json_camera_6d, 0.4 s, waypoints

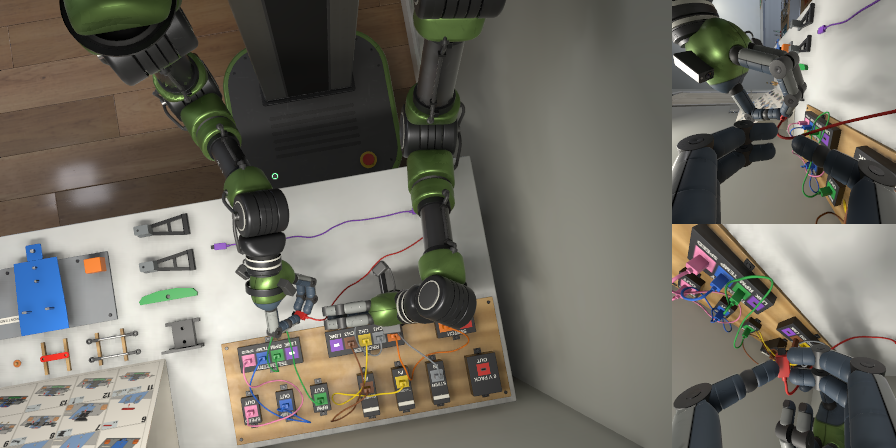R -62 167 1272, 41 58 70, 46 -80 39, 7, tips 0 -13 128, 12 11 130, -12 11 130. L -19 168 1252, -96 17 24, 26 8 96, 14, tips 0 16 130, 12 -15 131, -12 -15 131. Base. Camera 1401, 0 -8 -100
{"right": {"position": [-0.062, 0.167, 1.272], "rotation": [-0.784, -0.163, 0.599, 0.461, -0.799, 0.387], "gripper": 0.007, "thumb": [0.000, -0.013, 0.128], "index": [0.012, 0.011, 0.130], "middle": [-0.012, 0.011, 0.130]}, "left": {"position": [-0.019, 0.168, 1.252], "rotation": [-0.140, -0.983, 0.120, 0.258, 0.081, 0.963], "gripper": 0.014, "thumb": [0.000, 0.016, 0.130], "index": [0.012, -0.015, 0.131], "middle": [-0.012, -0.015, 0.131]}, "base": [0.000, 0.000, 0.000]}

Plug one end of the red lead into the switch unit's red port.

{"right": {"position": [-0.057, 0.168, 1.270], "rotation": [-0.773, -0.149, 0.616, 0.467, -0.791, 0.395], "gripper": 0.000, "thumb": [0.000, -0.006, 0.124], "index": [0.012, 0.005, 0.127], "middle": [-0.012, 0.005, 0.127]}, "left": {"position": [-0.027, 0.169, 1.253], "rotation": [-0.140, -0.983, 0.120, 0.259, 0.081, 0.963], "gripper": 0.013, "thumb": [0.000, 0.016, 0.130], "index": [0.012, -0.015, 0.130], "middle": [-0.012, -0.014, 0.130]}, "base": [0.000, 0.000, -0.001]}
